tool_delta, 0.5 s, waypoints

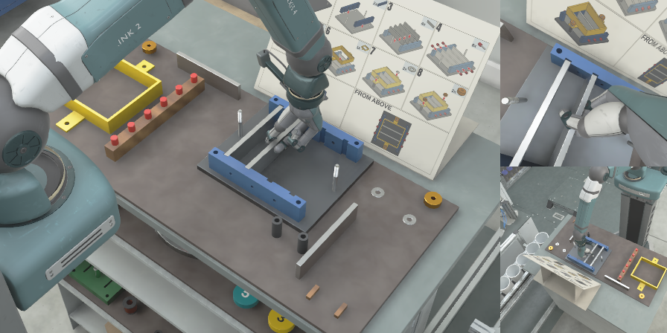R 55 1036 965, -52 79 -34, 66 62 43, 0, tips 53 47 116, 19 38 112, 6 40 64. Base. Camera 1079, 0 74 67, 100 0 0

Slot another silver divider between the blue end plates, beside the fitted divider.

R500501501500501501500t517496494i501501501m500500500 B500499499
